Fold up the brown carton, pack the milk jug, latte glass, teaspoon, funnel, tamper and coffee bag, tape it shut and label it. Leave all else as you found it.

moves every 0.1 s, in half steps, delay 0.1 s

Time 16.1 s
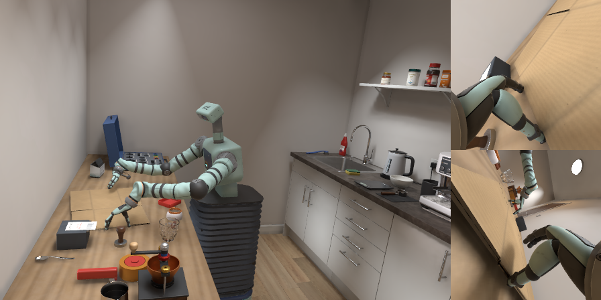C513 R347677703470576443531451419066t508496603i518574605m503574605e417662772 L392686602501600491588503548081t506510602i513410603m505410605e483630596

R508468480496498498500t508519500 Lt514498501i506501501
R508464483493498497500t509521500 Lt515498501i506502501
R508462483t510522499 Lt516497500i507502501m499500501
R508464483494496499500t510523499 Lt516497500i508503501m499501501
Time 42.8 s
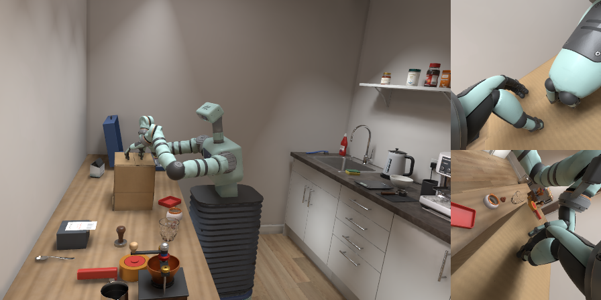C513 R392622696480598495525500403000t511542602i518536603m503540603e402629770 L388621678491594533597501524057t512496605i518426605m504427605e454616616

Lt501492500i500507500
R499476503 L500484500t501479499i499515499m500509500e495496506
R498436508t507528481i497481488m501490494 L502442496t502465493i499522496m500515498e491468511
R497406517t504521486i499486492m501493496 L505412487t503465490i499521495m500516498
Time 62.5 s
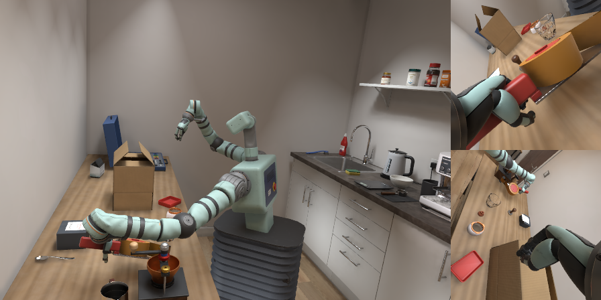C513 R446592688481598509458500409000t508537601i518539604m502543606e500604734 L414662506505600500525499403000t507478602i517475570m504475566e479633513

L506426566498498508500
L507432578498498511500e519510492
L507434585497498514500
L507436588499500516500
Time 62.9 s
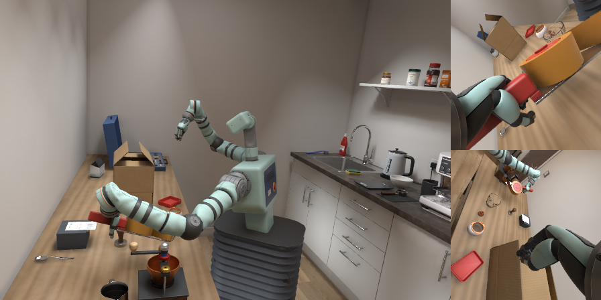C513 R446592688481598509458500409000t508537601i518539604m502543606e499604734 L415647522495600495526497404000t507478602i517475570m504475566e484634510

L508436586500500517500
L507436585501500519500
L507436585502500521500e483502511
L507436585502500521500e479502515
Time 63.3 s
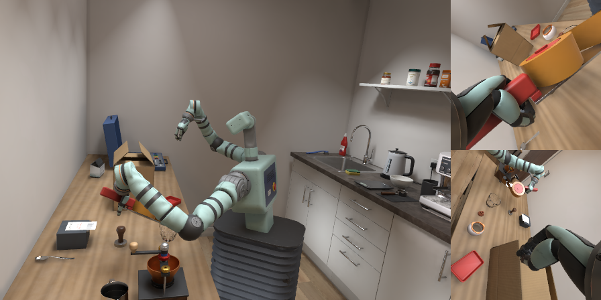C513 R446592688481598509458500409000t508537601i518539604m502543606e500604734 L415634540480598492526498404000t507478602i517475570m504475566e483634511

L507436585501500523500
L507438585503502525500
L507436585503504525500
L507436585504504527500
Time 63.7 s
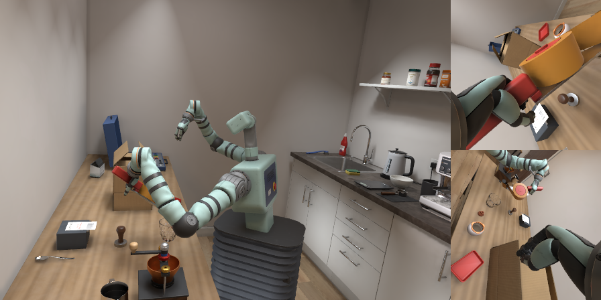C513 R446592688481598509458500409000t508537601i518539604m502543606e500604734 L415621559462592491525501403000t507478602i517475570m504475566e478632513

L507436585505504528500e461490524
L507436585506506530500e457490529
L507436585506508530500e457486532
L506434583506508530500e456484535
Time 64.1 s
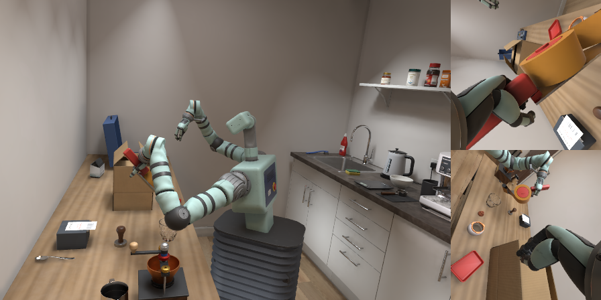C513 R446592688481598509458500409000t508537601i518539604m502543606e499604734 L415608578442581494520508402000t507477602i517475569m504475566e469628519

L509436584509510530500e453486542
L509436584510512532500e452492547
L506436583508514533500e451492556
L506436583508514533500e451494560
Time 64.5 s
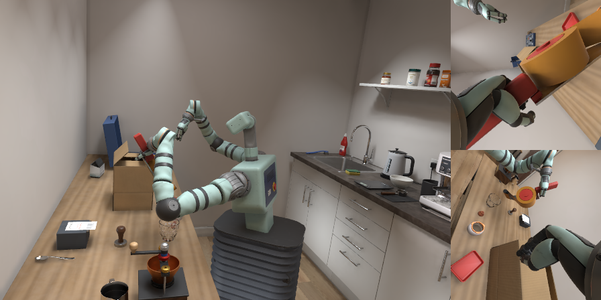C513 R446592688481598509458500409000t508537601i518539604m502543606e499603734 L415595596424565502509515402000t507477602i517475569m504475566e460624528

L506438583510516532500e451500567
L506438583510518532500e453504573
L507438580509518530500e457506578
L505438579510520529500
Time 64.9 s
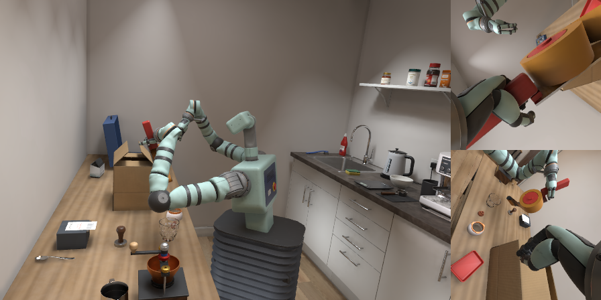C513 R446592688481598509458500409000t508537601i518539604m502543606e500603734 L415582614412545515493520402000t507477602i517475569m504475566e450623543

L505440579510520529500
L506444576509522530500
L506444573508522529500
L505444571508524526500e483508582
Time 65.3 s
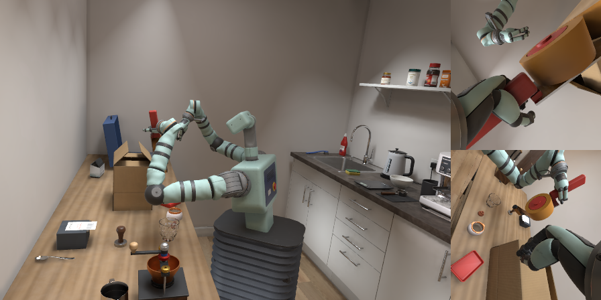C513 R446592689481598509458500409000t508537601i518539604m502543606e500604734 L415570632408523532473521406000t507477602i517475568m504475566e443623559

L505444571508524526500
L504446573508524526500
L505450567506524523500
L504468538505516514500
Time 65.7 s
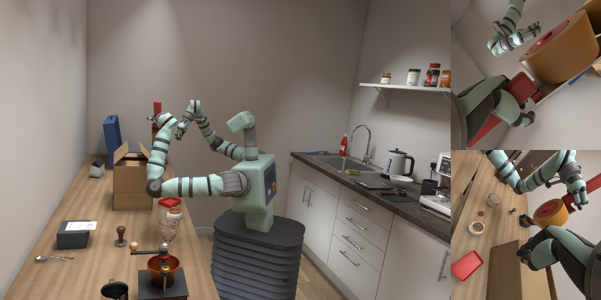C513 R446592689481598509458500409000t508537601i518539604m502543606e500603734 L415558649413505550452518414000t507477602i517475568m504475566e441622575

L504486509
hold
hold
hold
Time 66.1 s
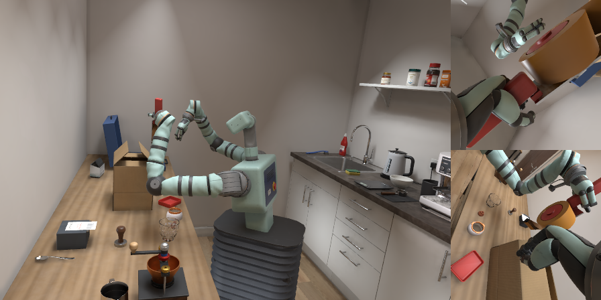C513 R447592689481598509458500409000t508537601i518539604m502543606e500603734 L415557650414502552449517416000t507477602i517475568m504475566e441622576

hold
L503498501
L503500498
hold
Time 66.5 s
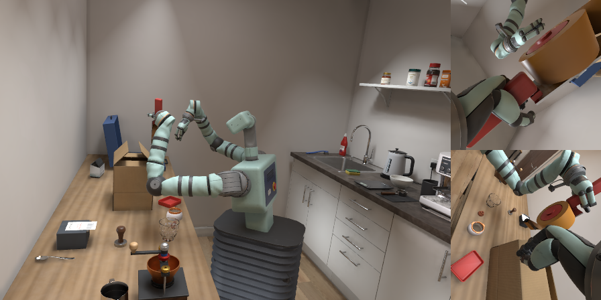C513 R446592689481598509458500409000t508537601i518539604m502543606e500604734 L415557650414502552449517416000t507477602i517475568m504475566e441622576

hold
hold
hold
Lt492505500i499497495m500498493
hold
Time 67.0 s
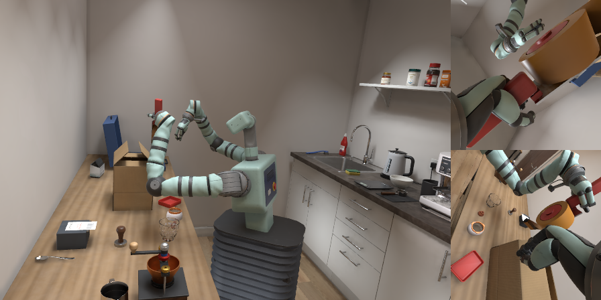C513 R446592689481598509458500409000t508537601i518539604m502543606e500603734 L415557650414502552449517416000t505478602i517475568m504474566e441622576

Lt494503500
Lt500500501
Lt502499501i499499495
hold
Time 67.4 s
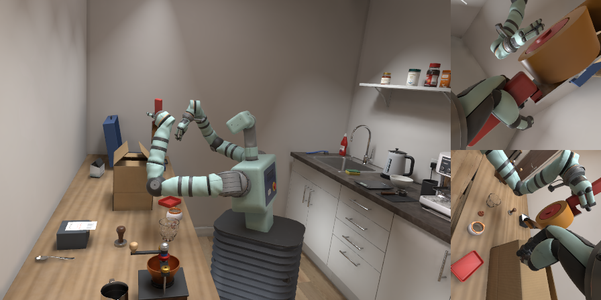C513 R446592689481598509458500409000t508537601i518539604m502543606e500603734 L415557650414502552449517416000t501482603i516473568m505474566e441622576

hold
hold
hold
R506490498e509486506 L504488499e500490490
R508474497e529452517 L508472497e505458458
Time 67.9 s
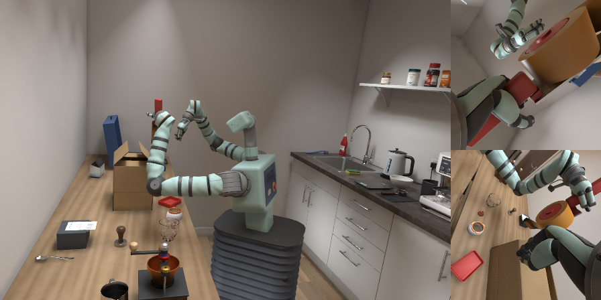C513 R446592689481598509458500409000t508537601i518539604m502543606e500603734 L415557650414502552449517416000t502482603i516473568m505474566e441622576

R508456497501500502500e540424516 L511454495e513428440
R509446496e539418507 L511444495500500500500e519418443
R506444498e532424500 L508444497e520418452
R501452502e522436497 L500452500e518426463
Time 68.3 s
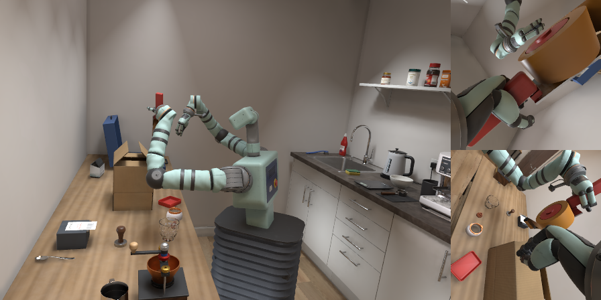C513 R448582688481598510458500409000t508537601i518539604m502543606e509583737 L416547649414501551449517415000t502482603i516473568m505474566e445603562

R498464504e515450494 L497464502e516440474
R495474503e512460497 L495472503e516450477
R497484502e511470498 L497482502e515458475
Re506488501 L500496500501500497500e509480484
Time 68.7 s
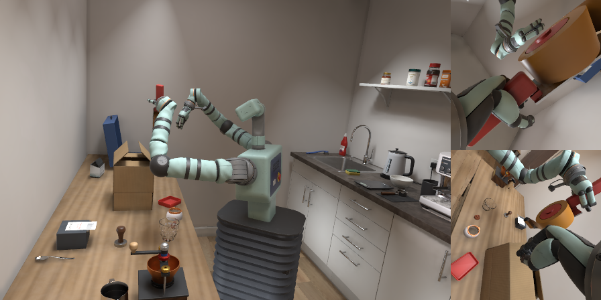C513 R446574689481598509458500409000t508537601i518539604m502543606e513573737 L415540650414501551449517415000t502482603i516473568m505474566e449591556

R504498499500500500500 Le502496496
hold
hold
hold
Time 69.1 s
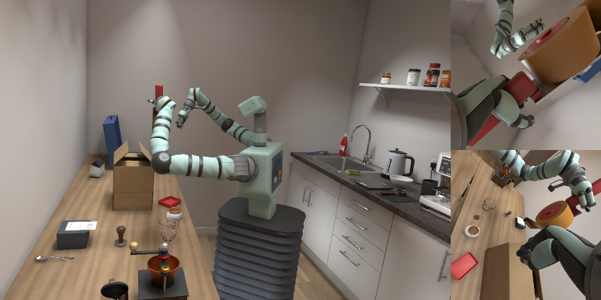C513 R446575689481598509458500409000t508537601i518539604m502543606e513573737 L414541650414502551450518415000t502482603i516473568m505474566e449590555

B501498502
B503493507
B507485514
B511476522
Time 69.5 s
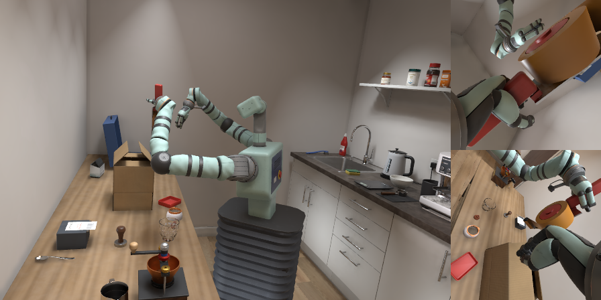C513 R445574688481598509459501409000t508537601i518539604m502543606e510573739 L414540649414502550451518415000t502482603i516473568m505474566e450590557

B515468529
B518462536
B521456542
L504494499501500497500 B523451547
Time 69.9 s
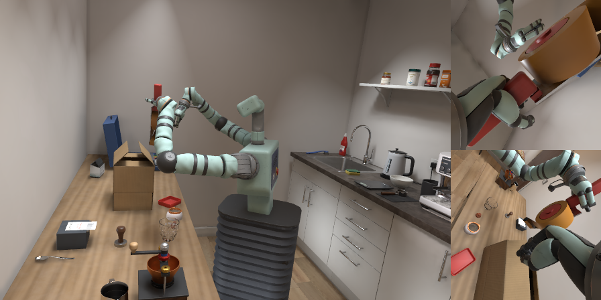C513 R438575695480598507468500405000t508537601i518539604m502543606e496573752 L411541653409502541460518410000t502482603i516473568m505474566e456590564

B526447550
B528444554
B529441557
B530440557
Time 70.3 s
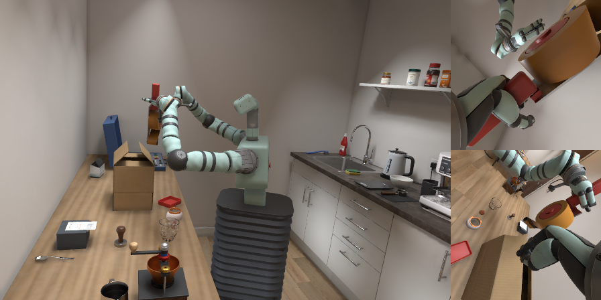C513 R425574701479598504484501401000t508537601i518539604m502543606e472573767 L405540654404502526475518405000t502482603i516473568m505474566e465590575

B531439557
B530440557
B529442555
B527445552
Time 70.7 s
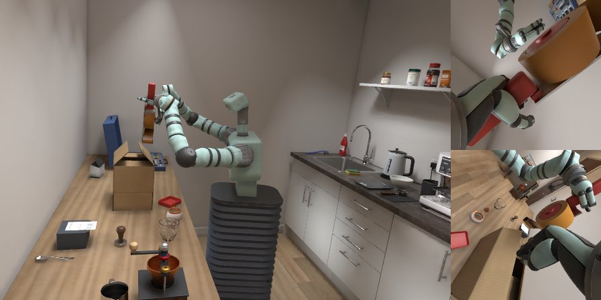C513 R409575707479598500502500400000t508537601i518539604m502543606e444573780 L397540658400503509492518402000t502482603i516473568m505474566e471590589

B525449549
B522454544
B519460538
B516466532
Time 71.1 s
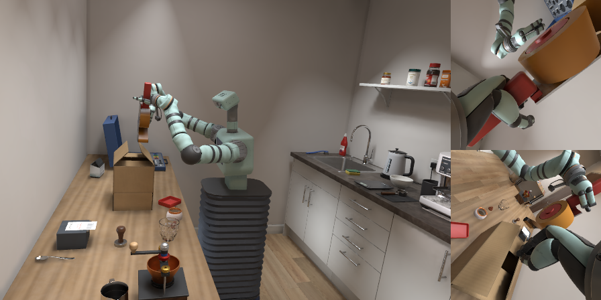C513 R396575709480598497516500401000t508537601i518539604m502543606e421573786 L391540659400503494506518402000t502482603i516473568m505474566e474590601

B513474525
B509481518
B505489511
hold
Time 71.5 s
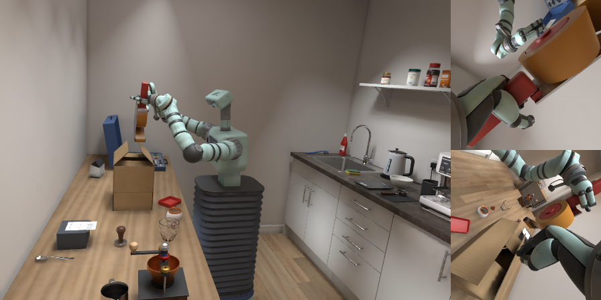C513 R389575709480598495523500403000t508537601i518539604m502543606e411573787 L388541659401503487513518403000t502482603i516473568m505474566e475590606

hold
hold
hold
hold
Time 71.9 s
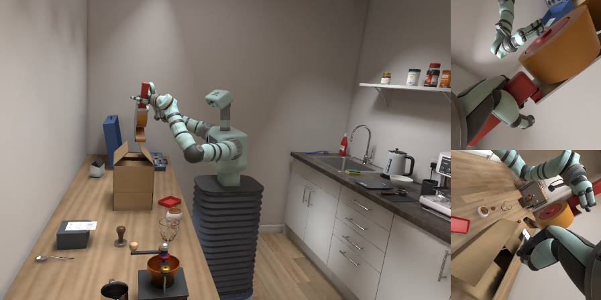C513 R390574708479598496524501403000t508537601i518539604m502543606e411573787 L389540657401502487514518403000t502482603i516473568m505474566e475590606

hold
hold
hold
hold
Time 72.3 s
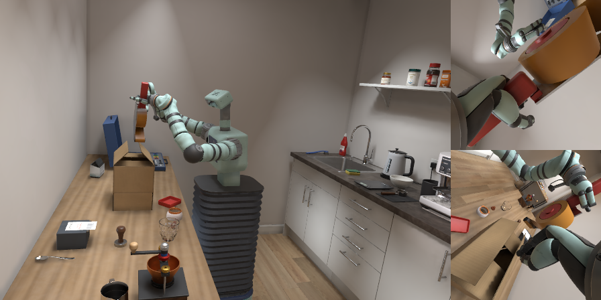C513 R389575708480598495524500403000t508537601i518539604m502543606e411573787 L388540658401503487514518403000t502482603i516473568m505474566e475590606

Rt498500500i500501500
Rt511507498i502516504m500504502
Rt529515492i505544502m497530506
Rt536526481i505566487m498561497
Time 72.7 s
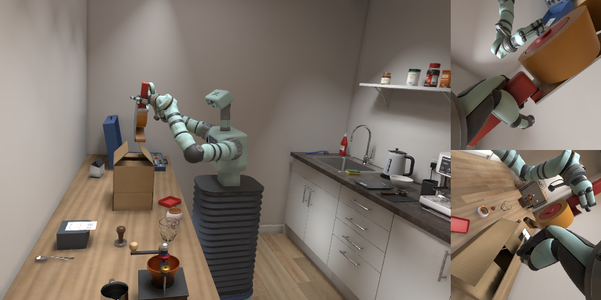C513 R389574708480598495524500403000t510538601i519543606m502544606e411573787 L389540658401503487514518403000t502482603i516473568m505474566e475590606

Rt528534470i503562474m500574481
Rt512535466i500539476m503555475
Rt498526475m504525482
Rt496514487i499506494m502509491
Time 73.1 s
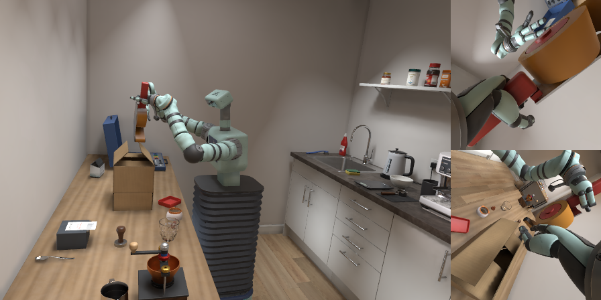C513 R389575708480598495524500403031t549572574i524614588m501619596e411573787 L389540658401503487514518403000t502482603i516473568m505474566e475590606

Ri500503497m501505495
R503500501502504499500t501502499m500503497 L502496503
R506510498507518500500 L499496506
R508518494510530500500t500501500 L497494507499500498500
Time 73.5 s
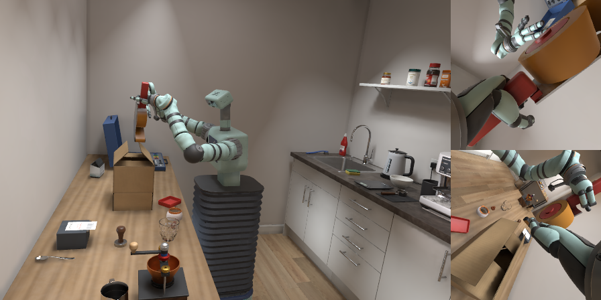C513 R389575708480598498520502402025t546587561i523621581m503628586e411573787 L388540658401503487514518403000t502482603i516473568m505474566e474590606

R510520493508534502500t499500502 L498494508
R510520493507536503500t499500501 L498494508499502498500
R508520494505536504500t499501501 L497496509499502498500
R509522496503536505500t499501500 L497496509499502498500
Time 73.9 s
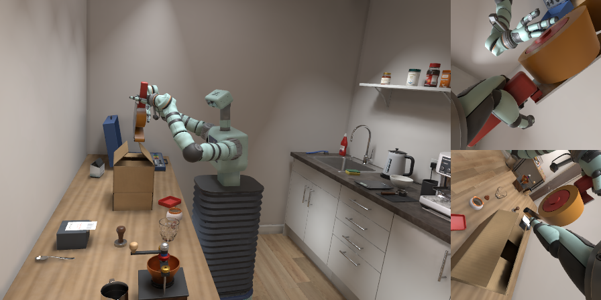C513 R391581706480597510493508401025t545587562i523621581m503628586e412570788 L387540659401503487513516402000t502482603i516473568m505474566e473589607

R511524495499536506500t500501500i499500500 L496494508499500498500
R511524495497534507500t501500500 L496494508498500497500
R509522496494534509500 L498494508
R509522496491534508500t501499500 L498494508499502498500
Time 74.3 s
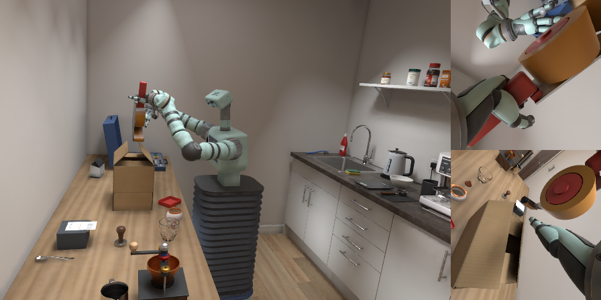C513 R392587705478596515466507406024t546588562i522621581m503628586e413568789 L385540661401504488513515402000t502482603i516473568m505474566e472588608

R511524495487532509500t501499500 L498494508497502499500
R511526495484532509500 L497494509
R509526496481530508500 L497496509499500498500
R511524498480528509500 L496496508
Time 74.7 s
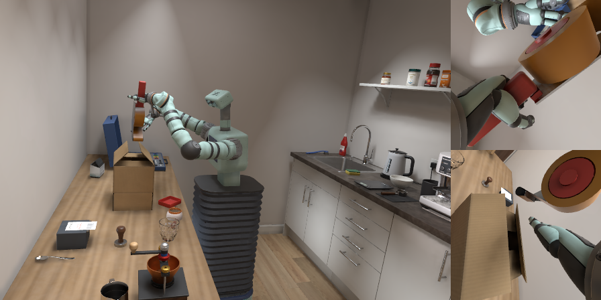C513 R394592704476596512446496416025t547587562i522621581m503628586e413568790 L384540662401504489512513402000t502482603i516473568m505474566e471587609

R511524498475526510500 L497494507499502498500
R511524498472522509500 L498494508498502497500
R511526498471520508500t499501500 L497494509
R512526497470518506500 L497494509499500498500
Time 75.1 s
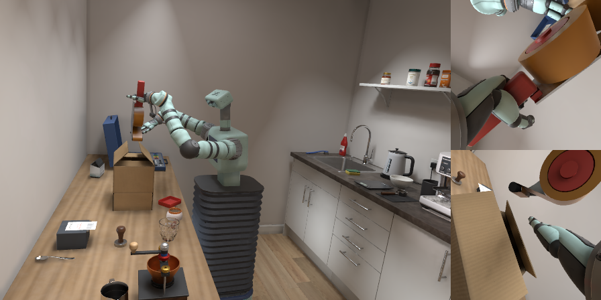C513 R395599702470595497430475433025t547587562i522621581m503628586e412572793 L383540663401505490511511401000t502482603i516473568m505474566e469586611

R507528493467516505500 L498496508
R501530484469510504500 L498496508499502498500
R495536467479500505500 L496494508497502499500
R486542454489494505500t501500500 L496494508497500499500
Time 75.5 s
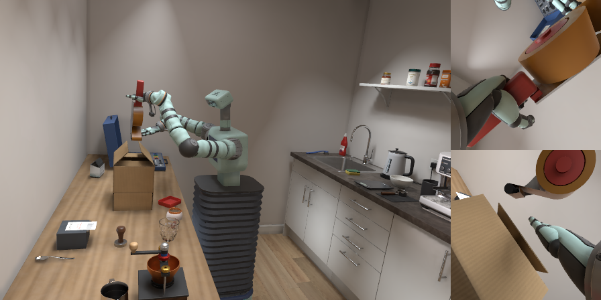C513 R396606698465591478425459448024t547588562i522621581m503628586e410581792 L381540665401506490510509401000t502482603i516473568m505474566e468585612

R479548449493490505500 L497496507499500498500
R481550455495490503500 L497494507499502498500
R489550474 L498494508499502498500
R495550489t499500501 L500494510498500497500
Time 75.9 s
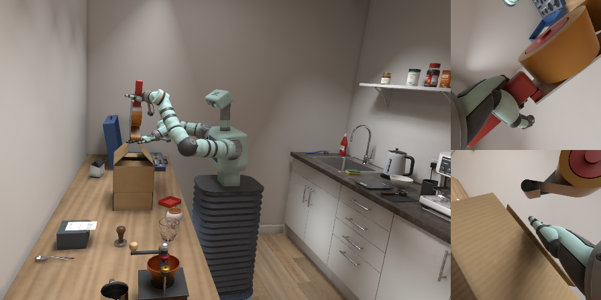C513 R391617688465589472430455445025t548587562i522621581m503628586e408592786 L379539666401506491509508401000t502482603i516473568m505474566e466584613

R498548497 L500494510
R497554499i501499501 L498494508499502498500
R494558499t501499501 L495496506499502498500
R494558499i500498502 L492496506499500498500
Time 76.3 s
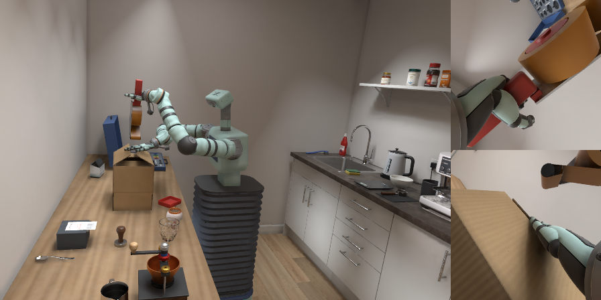C513 R390628687464589471430454446025t546588562i523623578m503628586e409601786 L379539668401507492509506401000t502482603i516473568m505474566e465583615

R496556501i500497504 L495496506499500498500
R497546502t502498502i499496504 L495496521499502498500
R501528502i499496505 L485500556
Ri499495505m500499502 L475506587
